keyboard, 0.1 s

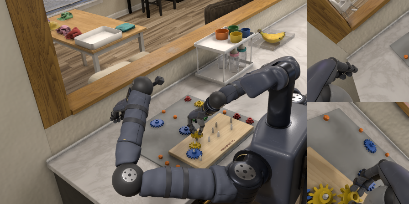R 99 1029 1404, 1 100 2, -77 0 63, 13, tips 15 32 124, 24 60 125, 6 60 126, -10 43 56, -22 42 51. L -159 789 1159, 0 100 0, 72 0 -69, 96, tips 15 12 123, 21 -106 124, 4 -106 125, -13 -107 122, -28 -104 102. Base. Camera 1109, -5 52 85, 100 10 0

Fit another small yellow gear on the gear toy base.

R> f3 x13
